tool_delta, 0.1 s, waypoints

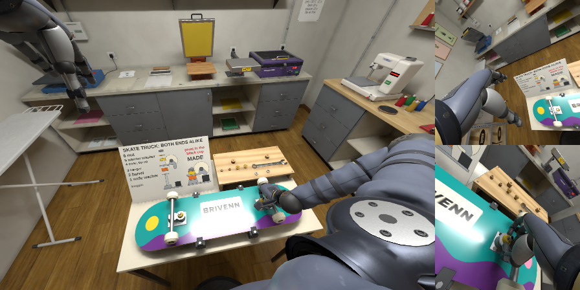R 208 685 335, 0 100 0, -17 0 98, 10, tips 18 29 107, 18 64 108, 6 45 65, -10 42 58, -22 41 52. L -236 124 267, 0 100 0, 46 0 -89, 96, tips 15 12 123, 21 -106 124, 4 -106 125, -13 -107 122, -28 -104 102. Base. Camera 1628, 0 70 72, 100 0 0

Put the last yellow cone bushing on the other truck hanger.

R500500500499500500501t500499500i500501500m500500500r500499501l500500500 L499500501 B500500499
